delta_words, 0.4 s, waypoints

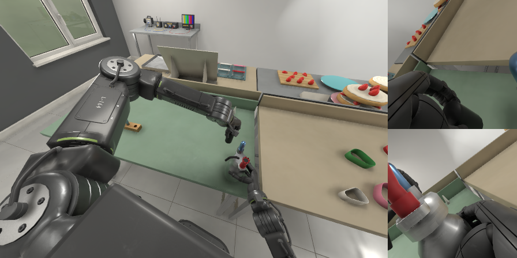R 180 514 244, -67 20 71, 72 -1 69, 66, tips 14 0 104, 18 78 105, 4 79 105, -10 79 102, -22 76 91. L 165 445 367, 0 100 0, -79 0 -61, 26, tips 13 -20 104, 20 -58 105, 5 -58 105, -8 -33 49, -18 -33 44. Base. Head 27 48. Camera 1395, 0 75 67, 100 0 0

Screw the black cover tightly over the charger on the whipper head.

R right 2 down 3 tipaway 0 close 14t498550487i498469497m499485499r501492501l500498501 L left 3 up 117 near 29 ccw 40 close 15t501484496i499510498m500508498r499498498l500500500 B500500500
